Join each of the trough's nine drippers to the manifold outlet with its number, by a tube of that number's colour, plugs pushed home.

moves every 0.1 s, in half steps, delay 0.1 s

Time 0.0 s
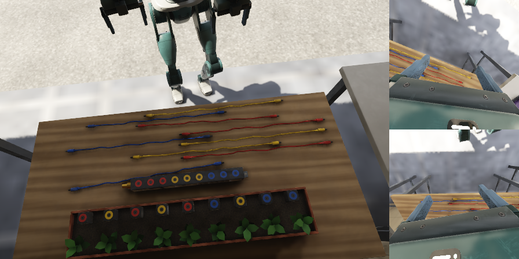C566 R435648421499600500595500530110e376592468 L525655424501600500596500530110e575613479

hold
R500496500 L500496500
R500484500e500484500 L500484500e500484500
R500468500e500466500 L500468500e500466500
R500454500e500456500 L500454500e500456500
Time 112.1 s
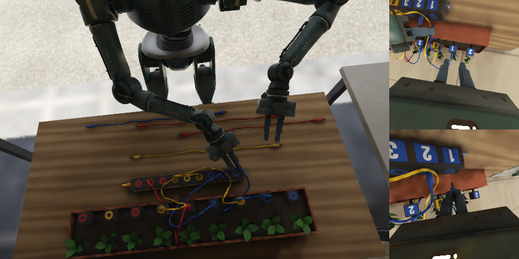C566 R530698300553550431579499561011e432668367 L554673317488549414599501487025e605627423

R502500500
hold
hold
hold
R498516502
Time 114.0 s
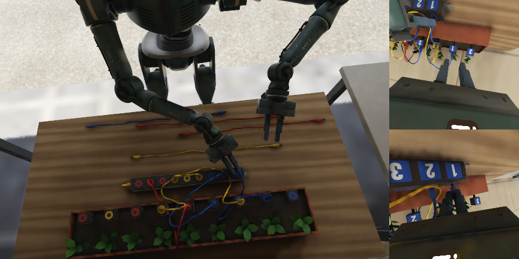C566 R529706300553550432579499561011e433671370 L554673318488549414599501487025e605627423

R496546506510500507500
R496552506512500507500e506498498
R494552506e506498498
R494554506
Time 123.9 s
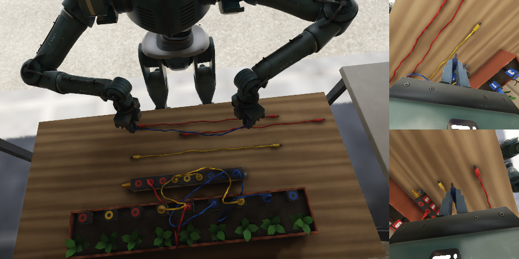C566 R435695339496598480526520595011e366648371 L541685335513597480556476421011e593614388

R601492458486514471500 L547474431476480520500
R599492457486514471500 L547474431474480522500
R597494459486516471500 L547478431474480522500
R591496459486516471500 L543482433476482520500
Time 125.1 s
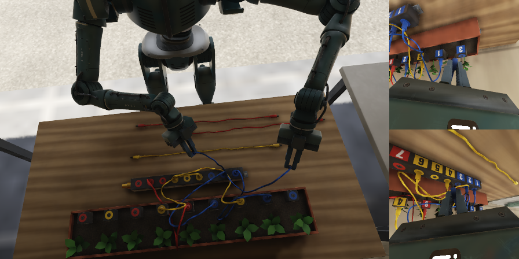C566 R491693313541574446569513571011e398666364 L566674294490572432593483468011e600618399

R539506467486516471500 L513502459476480520500
R534506470486516471500 L511502461476480520500
R532508468486514473500 L507504458476482520500
R531512464491510481500 L503510454483488515500
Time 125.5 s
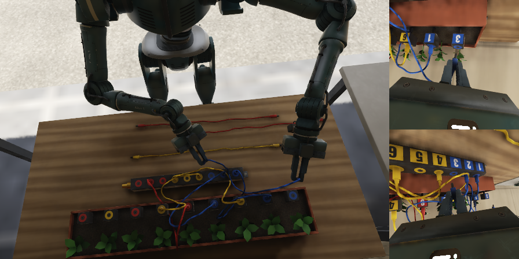C566 R501694306547558433580504560011e405673370 L569673284490557418598494484011e599623398

R529518462495504492500 L502516452491492507500
R518512475498502498500e523494494 L500512470
Re506494494
R500500502500500500500 L500498500
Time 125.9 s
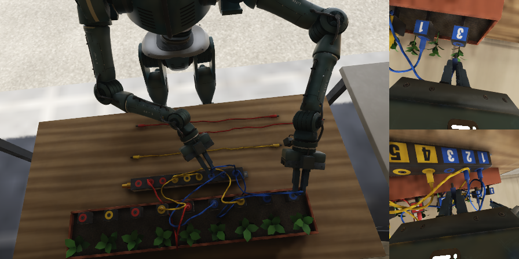C566 R506697299549550429583499556011e412675371 L569676275491549414600500490011e595629392

hold
hold
L502514500
L502524502
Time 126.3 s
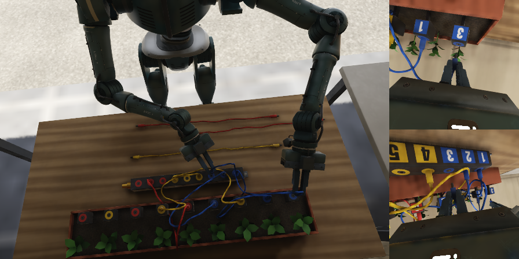C566 R506697299549550429583499556011e412674371 L569676275492549413600500490011e595629392

L502524502
L500518500
L500512500
L500512500
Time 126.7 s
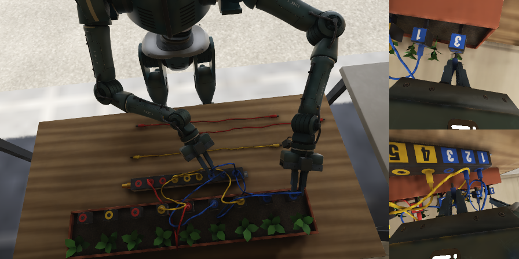C566 R506697299549550429583499556011e412674371 L570681275492549413600500490011e594631392

L500510500
L502510500502500500500
hold
hold
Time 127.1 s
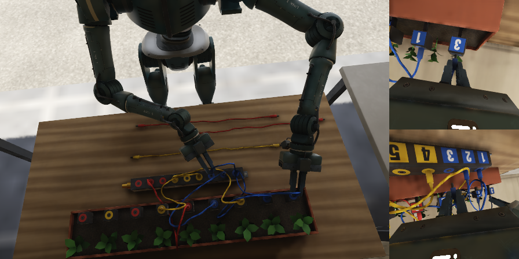C566 R506697299549550429583499556011e412674371 L570682275491549413599500490011e594632392

L502520502504500498500
L502530504506500498500
L502542506510500499500
L502552506512498499500
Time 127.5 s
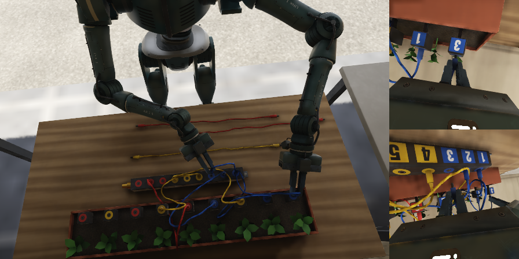C566 R506697299549550429583499556011e412674371 L570682275491549413599500490011e594632392

L501556508514498499500
L501562508
L501564508
hold
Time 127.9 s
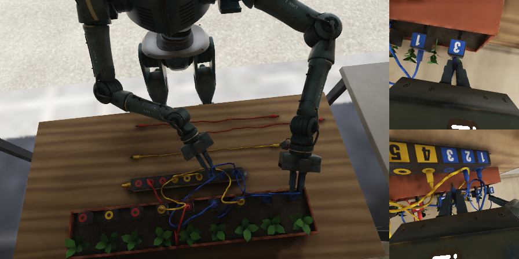C566 R506697299549550428583500556011e412674371 L570683275491550414599500490011e593633391

L501560508
L501546508512500499500
L502532506508500499500
L502518504504500498500
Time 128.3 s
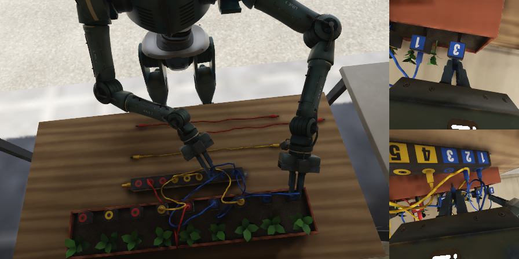C566 R506697299549550429583499556011e412674371 L570685275491550414599500490011e593633391

L500506502502500500500
L500498500500500500500
L500496500498498500500
L502494500
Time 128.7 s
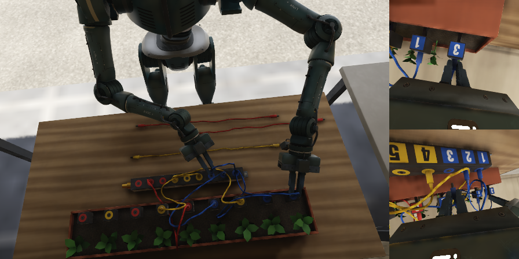C566 R506697299549550429583499556011e412674370 L570685275491549414599500490011e593634392

hold
hold
L500498500500500500513
L500500500
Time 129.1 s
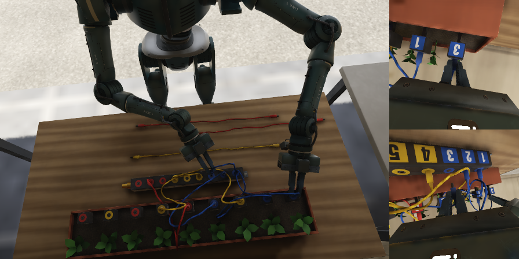C566 R506697299549550429583499556011e412674370 L570685275492549413600500490011e593634392

R500500500
L502504504
L502494522
L504482548
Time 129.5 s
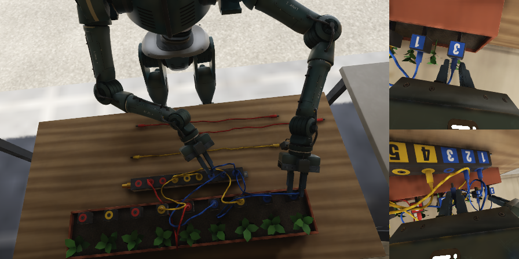C566 R506697299549550429583499556011e412674370 L570684275492549413600500490024e594634392

L507474573
L507472587
L509474593e534466581
L509476593
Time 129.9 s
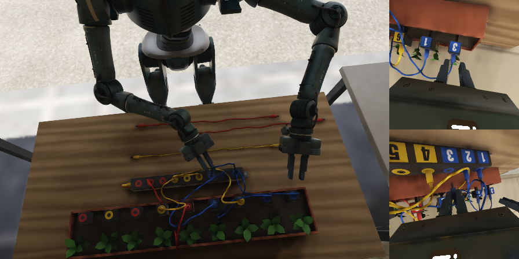C566 R506697299549550429583499556011e412674370 L571679290492549413600500491024e600631406

L509480595
L507484595
L506486581
L505490561
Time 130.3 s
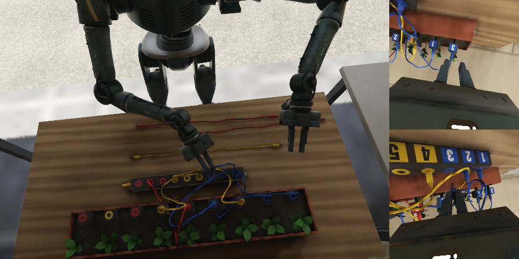C566 R506697299549550429583499556011e412674370 L573675311492549413600500491024e605623424

L504496532
hold
hold
hold
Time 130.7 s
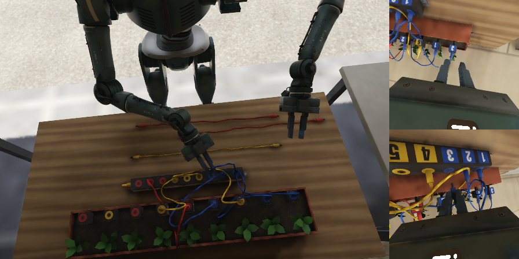C566 R506697299549550429583499556011e412674370 L574673319492549413600500491024e606619431

R502522498
R502540496
R500536498
R500520500
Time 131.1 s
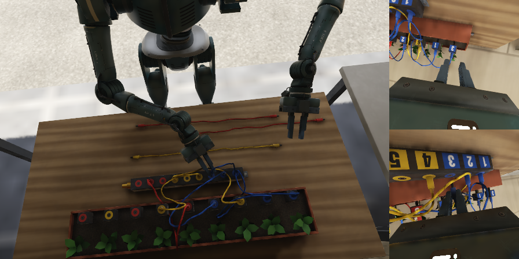C566 R507702298549550429583499556011e413675372 L574674319492549413600500490024e606619431

R500514500
R500514500
R500510500
R500508502502500500500
